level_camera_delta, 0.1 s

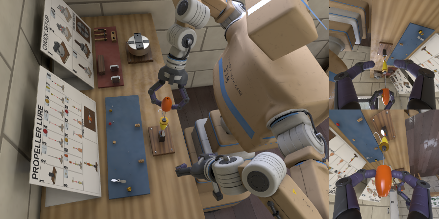R 58 686 449, -11 88 -46, 97 0 -24, 29, tips 0 -24 129, 0 22 130. L 139 728 279, -22 87 45, -90 0 -43, 40, tips 0 29 130, 0 -28 131. Base. Camera 944, 6 84 54, 100 -8 0

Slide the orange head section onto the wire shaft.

R500526500500485500485t500507497i500489495 L500500500500500500499t500499500i500501500 B500500500
